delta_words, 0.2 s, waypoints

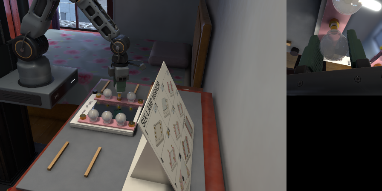R -78 495 998, -1 100 0, 34 0 -94, 40. Base. Camera 599, 3 47 88, 100 -6 0

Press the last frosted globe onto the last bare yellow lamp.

R down 15 close 9 B500500500
